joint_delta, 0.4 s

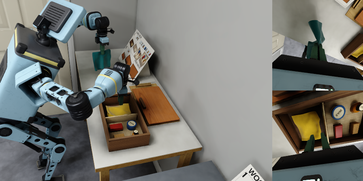R joints 145 70 -102 109 -79 97 47, 466 -387 138, 0 0 -100, -15 -99 0, 22. L joints 145 17 -88 86 112 -101 -101, 494 43 238, -1 1 -100, 12 -99 -1, 3. Torso joints 340. Base. Camera 85 -1303 920, 38 73 -58, 91 -41 7

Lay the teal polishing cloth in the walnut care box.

R499500500500500499500500 L500457499461502507519499 B500500500
